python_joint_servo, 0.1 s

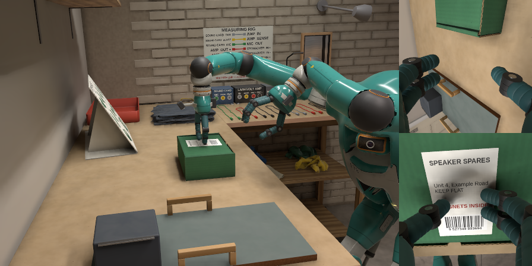R joints 134 83 -95 90 -71 91 -36, 552 -327 92, 0 0 -100, -34 -94 0, 34, tips 0 -26 145, 12 25 146, -12 25 146. L joints 127 28 -61 112 56 -100 84, 483 -128 164, 69 -25 -68, -64 23 -73, 59, tips 0 38 145, 12 -37 147, -12 -37 147. Torso joints 342. Base. Camera 1149 766 455, -45 -85 -27, -88 48 -3
right.servo_j([2.343, 1.451, -1.657, 1.567, -1.241, 1.581, -0.636])
right.gripper.move(0.034)
right.move_thumb(0.000, -0.026, 0.145)
right.move_index(0.012, 0.025, 0.146)
right.move_middle(-0.012, 0.025, 0.146)
left.servo_j([2.214, 0.492, -1.064, 1.952, 0.970, -1.753, 1.471])
left.gripper.move(0.059)
left.move_thumb(0.000, 0.038, 0.145)
left.move_index(0.012, -0.037, 0.147)
left.move_middle(-0.012, -0.037, 0.147)
torso.move(0.342)
base.move(0.000, 0.000, 0.000)

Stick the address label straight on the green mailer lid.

right.servo_j([2.340, 1.447, -1.653, 1.557, -1.237, 1.587, -0.641])
right.gripper.move(0.035)
right.move_thumb(0.000, -0.026, 0.146)
left.servo_j([2.214, 0.492, -1.064, 1.950, 0.970, -1.752, 1.469])
left.move_thumb(0.000, 0.039, 0.145)
left.move_index(0.012, -0.038, 0.147)
left.move_middle(-0.012, -0.038, 0.147)
